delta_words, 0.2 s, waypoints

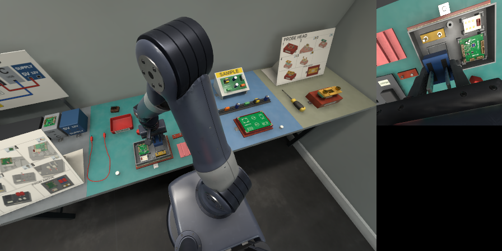R -154 646 341, 1 100 0, -95 1 -31, 43. Base. Head -17 57. Camera 732, 0 84 55, 100 0 0

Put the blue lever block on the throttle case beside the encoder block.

R down 6 near 2 tipaway 0 close 9 B500500500
